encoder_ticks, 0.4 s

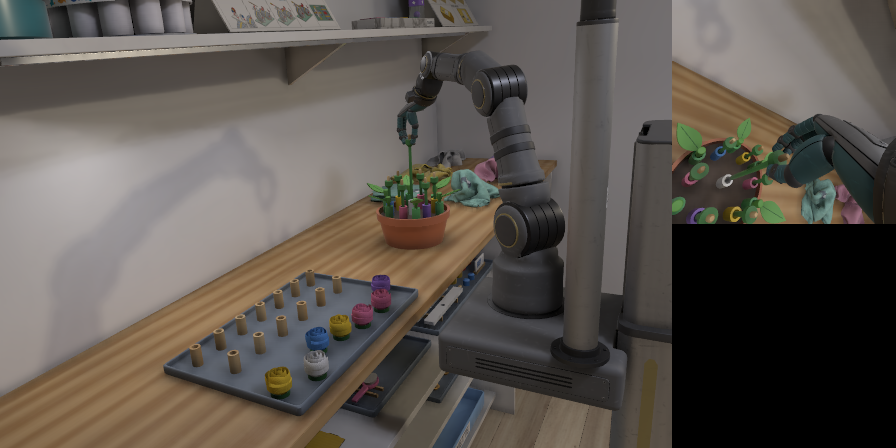R joints 36 14 -12 75 15 56 -21, 444 -328 281, 0 0 -100, 87 -49 0, 15, tips 13 24 104, 20 51 105, 5 52 105. Torso joints 539. Base. Camera -167 1029 524, 51 -81 -30, -85 -51 -8
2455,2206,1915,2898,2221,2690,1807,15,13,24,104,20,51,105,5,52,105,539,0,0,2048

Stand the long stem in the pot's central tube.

2451,2200,1916,2921,2215,2677,1807,0,14,36,101,19,45,103,5,47,103,539,0,0,2048
